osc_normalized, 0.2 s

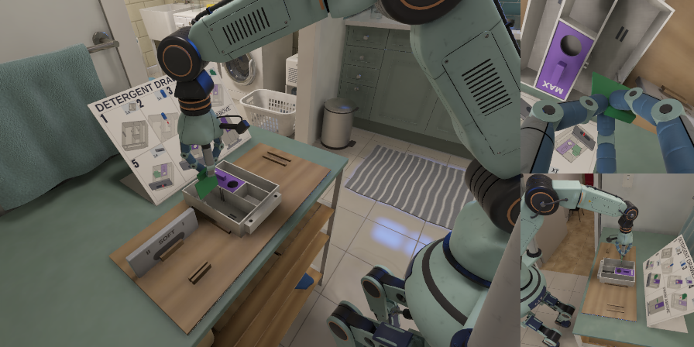R 443 321 950, 3 1 -100, -20 98 0, 6, tips 0 -8 144, 11 5 146, -11 5 146. Base. Camera -15 532 1327, 60 -48 -63, -65 -76 -5

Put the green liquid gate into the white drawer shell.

[0.053, -0.058, -0.076, -0.002, -0.004, 0.001, 1.00, 0.000, 0.000, 0.000, -0.003, 0.009, 0.000, 0.006, 0.003, -0.005, 0.000, 0.000, 0.000]
